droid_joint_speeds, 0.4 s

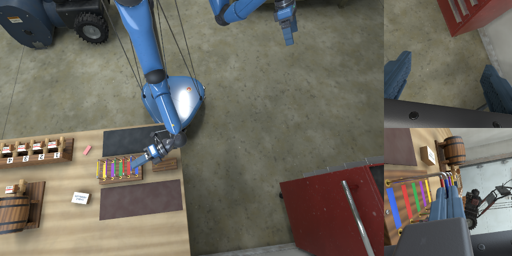R joints 40 6 78 -84 -82 8, 257 -653 117, -53 -84 -11, -10 -7 99, 4. L joints -12 29 121 0 -110 -161, 607 98 351, 62 -14 -77, 4 -98 21, 94. Torso joints 707. Base. Camera 545 -663 964, -16 31 -94, 88 48 0

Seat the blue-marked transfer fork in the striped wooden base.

[0.00, 0.02, -0.14, -0.02, 0.01, 0.12, 1.00, 0.00, 0.00, 0.00, 0.00, 0.00, 0.00, 0.00, 0.000, 0.000, 0.000, 0.000]
